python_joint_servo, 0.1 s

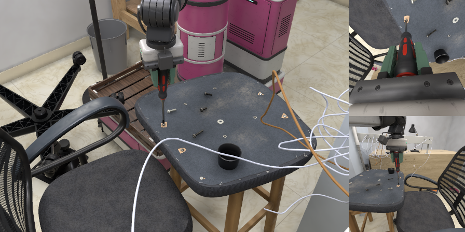R joints -37 97 113 112 0 -97 153, 547 454 831, 0 0 -100, -89 45 0, 30. Camera 1015 1031 1399, -48 -55 -69, -75 67 -1
arm.servo_j([-0.642, 1.695, 0.113, 0.112, 0.001, -1.697, 2.677])
arm.gripper.move(0.030)

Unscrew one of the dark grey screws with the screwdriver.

arm.servo_j([-0.640, 1.686, 0.112, 0.111, -0.001, -1.688, 2.143])
arm.gripper.move(0.000)
